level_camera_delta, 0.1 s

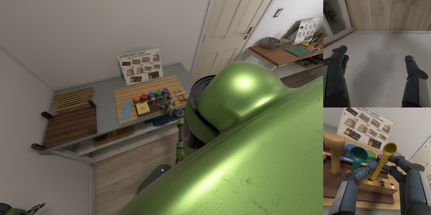R 29 713 581, -25 10 96, 84 -47 27, 14, tips 0 -7 143, 12 30 147, -12 17 147. L -640 787 -178, -14 99 2, 25 6 -97, 126, tips 0 75 145, 12 -74 147, -12 -74 147. Base. Head -45 55. Camera 830, 0 82 57, 100 0 0

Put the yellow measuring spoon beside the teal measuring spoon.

R496505502502512499487t500505499i500499500m500494498 L500500500 B500500500
